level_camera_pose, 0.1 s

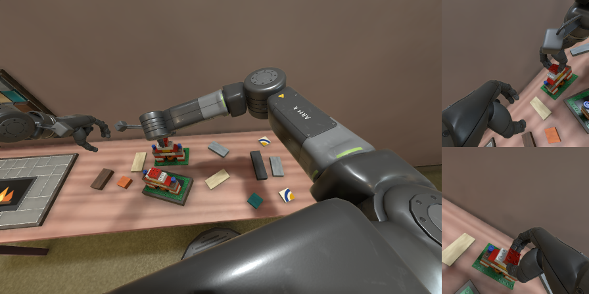R -235 512 403, -16 99 -2, -10 0 100, 26, tips 15 25 124, 24 66 125, 7 66 125, -10 43 56, -22 42 51. L -409 422 328, 1 100 0, -16 0 -99, 45, tips 15 -17 124, 24 -77 125, 6 -77 125, -10 -40 66, -21 -39 59. Base. Head -20 54. Camera 663, 0 81 59, 100 0 0
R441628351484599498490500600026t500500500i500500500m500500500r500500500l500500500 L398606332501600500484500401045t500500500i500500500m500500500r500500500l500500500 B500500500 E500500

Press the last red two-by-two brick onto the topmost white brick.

R441631351485599498490500600011t501524493i499489497m499489496l501499501 L398606332500600500484500401045
